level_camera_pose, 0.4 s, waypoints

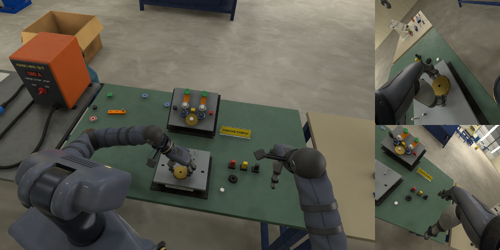R 299 638 397, 0 100 0, 21 0 98, 96, tips 15 -12 123, 21 106 124, 4 106 125, -13 107 122, -28 104 102. L 5 835 498, 1 100 0, -99 1 16, 48, tips 15 -14 124, 24 -78 125, 6 -77 125, -10 -43 56, -22 -41 51. Base. Camera 938, 3 74 67, 100 -4 0
R575659349500600500521500598096t500500500i500500500m500500500r500500500l500500500 L501709374501600500401501516048t500500500i500500500m500500500r500500500l500500500 B500500500

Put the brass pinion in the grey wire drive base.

L502709374501600500401501516033t502477496i499512498m500510498
